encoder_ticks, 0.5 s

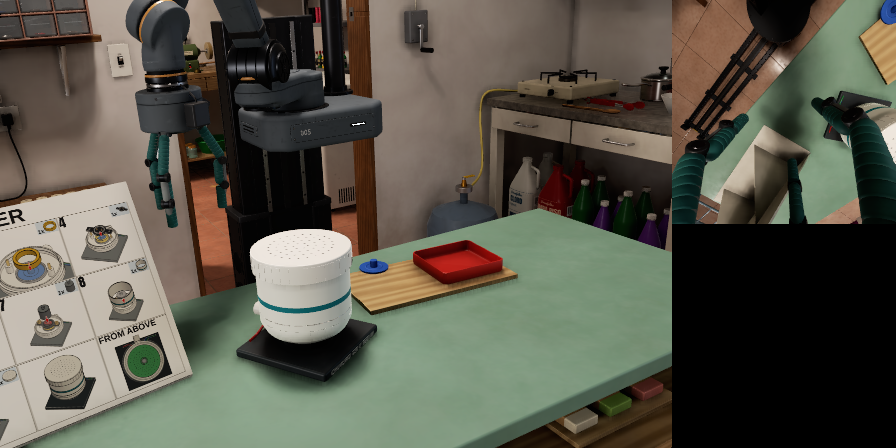R joints 50 -3 22 116 -13 49 -56, 382 -357 188, 0 0 -100, 7 100 0, 108. Torso joints 864. Camera 1381 -588 499, -84 43 -33, 47 88 -6
2613,2017,2303,3365,1904,2602,1416,108,864

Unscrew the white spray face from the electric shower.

2400,2090,2349,3191,1857,2759,2056,104,864
